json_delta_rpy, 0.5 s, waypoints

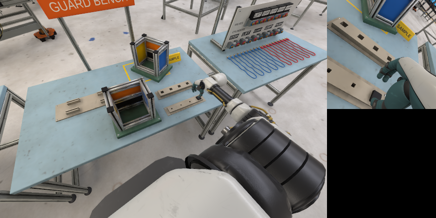R 419 -584 83, 0 0 -100, 98 -18 0, 43, tips 15 17 124, 24 76 126, 6 76 125, -10 40 66, -21 39 60. Base. Head -35 55. Camera 49 -48 766, 47 -33 -82, -57 -82 0

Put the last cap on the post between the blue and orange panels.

{"arm": {"position": {"x": -6.0, "y": -27.3, "z": -27.8}, "rotation": {"roll": -0.3, "pitch": 0.0, "yaw": 0.0}, "thumb": {"thumb_x": -0.1, "thumb_y": 0.0, "thumb_z": 0.0}, "index": {"index_x": 0.0, "index_y": -0.1, "index_z": 0.0}, "middle": {"middle_x": 0.0, "middle_y": 0.4, "middle_z": 0.9}, "ring": {"ring_x": 0.0, "ring_y": 0.1, "ring_z": -0.5}, "little": {"little_x": 0.2, "little_y": -0.1, "little_z": 0.0}}, "base": {"forward": 0.0, "left": -0.1, "turn_left": 0.0}, "head": {"pan": 0.1, "tilt": 0.0}}
